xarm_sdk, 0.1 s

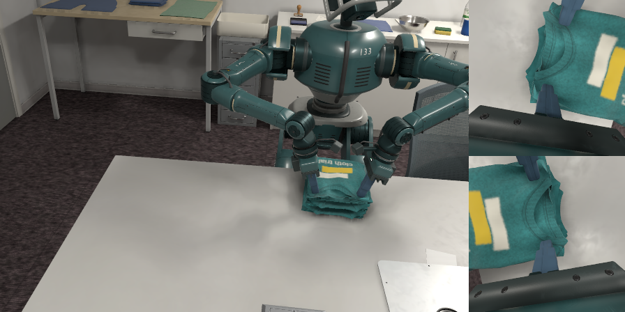R 477 -76 794, -1 30 -95, 100 4 0, 0. L 476 56 795, 2 -29 -96, -100 -3 -1, 0. Base. Camera 1613 -212 1559, -86 -7 -51, -11 99 3
right.set_servo_cartesian([477.1, -76.3, 794.2, 179.8, -17.3, 92.6])
right.set_gripper_position(0)
left.set_servo_cartesian([476.1, 56.1, 794.6, -179.4, -16.8, -88.3])
left.set_gripper_position(0)
base.move(0.0, 0.0, 0.0)

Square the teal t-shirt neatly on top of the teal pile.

right.set_servo_cartesian([479.3, -76.2, 793.2, 179.7, -17.3, 92.6])
left.set_servo_cartesian([478.3, 56.2, 793.6, -179.4, -16.7, -88.3])
base.move(0.0, -0.1, 0.0)
